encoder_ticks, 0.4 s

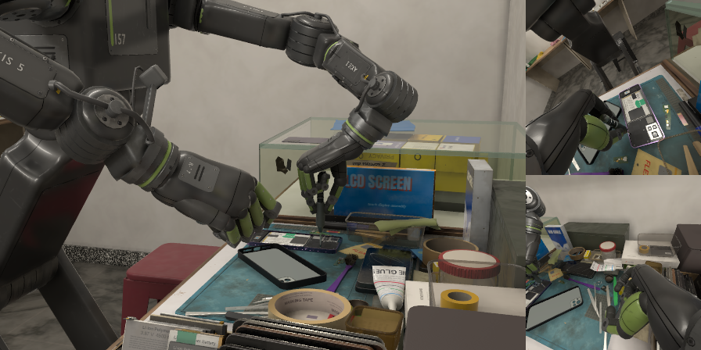R joints 105 86 -145 124 31 -6 92, 370 -243 135, 0 65 -76, 100 0 0, 16, tips 17 25 107, 17 69 108, 6 44 74, -10 40 66, -21 39 59. L joints 75 11 -100 64 -65 95 62, 408 54 85, -5 7 -100, 99 16 -3, 1, tips 17 -34 124, 16 -56 126, 6 -45 62, -10 -44 55, -20 -38 54. Torso joints 450. Base. Camera 609 -901 349, -29 93 -21, 95 30 -1
3248,3023,397,3455,2402,1982,3093,16,17,25,107,17,69,108,6,44,74,-10,40,66,-21,39,59,2906,2176,916,2773,1309,3125,2752,1,17,-34,124,16,-56,126,6,-45,62,-10,-44,55,-20,-38,54,450,0,0,2048

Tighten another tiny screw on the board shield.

3248,3023,397,3455,2402,1982,3093,16,17,25,107,17,69,108,6,44,73,-10,40,66,-21,40,59,2918,2111,876,2749,1251,3205,2583,0,18,-52,118,20,-36,118,6,-45,62,-10,-44,55,-20,-38,55,450,0,0,2048
